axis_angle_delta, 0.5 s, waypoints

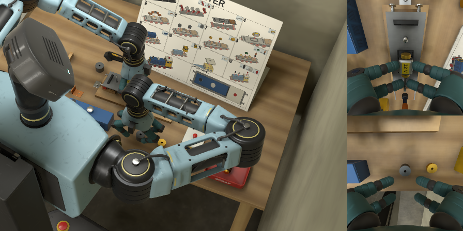R 312 -92 46, 0 0 -100, 17 -98 0, 36, tips 19 -26 110, 19 26 111, -19 25 110, -19 -26 110. L 442 0 56, 0 -4 -100, 98 17 0, 19, tips 19 18 109, 19 -17 110, -19 -9 105, -19 10 106. Base. Camera -388 -540 1459, 48 24 -84, 52 -85 6

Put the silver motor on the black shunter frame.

right position: 0.0 0.0 0.0; rotation: -0.18 -0.98 0.10 0.2; gripper: 3.6; thumb: 0.0 -0.1 0.0; index: 0.0 0.0 0.0; middle: 0.0 0.0 0.0; ring: 0.0 0.1 0.0
left position: 0.0 0.0 -0.6; gripper: 0.3; thumb: 0.0 -0.5 -0.2; index: 0.0 0.8 -0.4; middle: 0.0 0.0 0.0; ring: 0.0 0.1 0.0
base: 0.0 0.0 0.0
